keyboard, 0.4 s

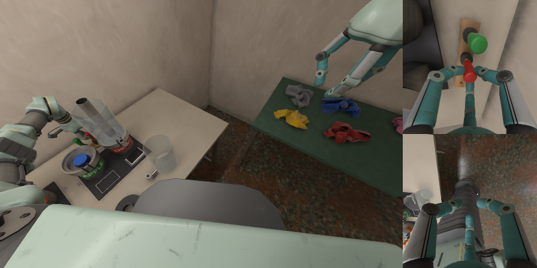R 286 176 257, 0 100 0, 50 0 -87, 32, tips 0 -24 147, 21 12 146, -21 12 146. L -632 603 439, -7 99 15, -99 -8 7, 19, tips 0 17 146, 16 -10 147, -15 -8 146. Base. Camera 1529, 0 81 59, 100 0 0

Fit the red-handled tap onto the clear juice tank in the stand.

R> x1 L> r30 w1 x15 index -1 1 -1
